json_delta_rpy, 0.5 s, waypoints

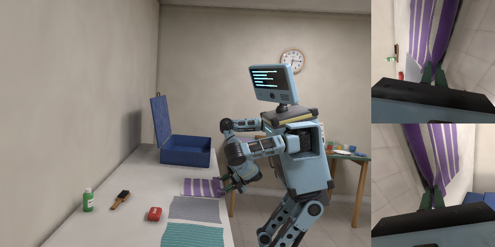R 387 -94 29, 79 1 -62, 62 1 79, 7. L 381 84 27, 81 2 -59, -59 -1 -81, 9. Base. Camera 515 1604 662, 8 -98 -16, -99 -9 6

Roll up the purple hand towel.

{"right": {"position": {"x": -24.2, "y": 0.8, "z": 3.9}, "rotation": {"roll": 0.0, "pitch": 3.7, "yaw": 0.0}, "grip": 0.00}, "left": {"position": {"x": -21.1, "y": -0.1, "z": 5.1}, "rotation": {"roll": 0.0, "pitch": 6.5, "yaw": 0.0}, "grip": 0.00}, "base": {"forward": 0.1, "left": -0.2, "turn_left": 0.0}}
